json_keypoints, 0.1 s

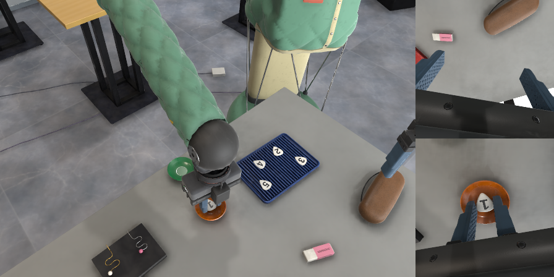R 811 -462 27, 0 0 -100, -40 92 0, 25. L 890 -124 237, 0 0 -100, 0 100 0, 110. Camera 1151 -514 670, -63 8 -77, 11 99 1
{"right": {"points": [810.8, -461.6, 147.3, 819.8, -482.5, 27.4, 802.2, -441.6, 27.2]}, "left": {"points": [890.1, -124.1, 357.4, 889.9, -58.8, 237.5, 890.0, -188.8, 237.2]}}

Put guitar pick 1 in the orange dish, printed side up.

{"right": {"points": [811.2, -461.6, 143.2, 815.3, -471.2, 23.3, 807.4, -452.8, 23.2]}, "left": {"points": [890.0, -124.3, 357.6, 889.7, -58.9, 237.8, 889.6, -188.9, 237.4]}}
